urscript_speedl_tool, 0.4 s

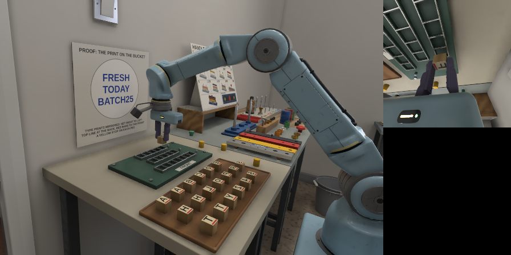R -90 230 748, 0 100 0, -85 0 53, 23. Camera 291, 2 25 97, 100 -8 0

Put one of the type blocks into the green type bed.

speedl(in_tool([0.001, 0.001, 0.005, 0.00, 0.00, 0.02]), a=5)
rq_move(181)
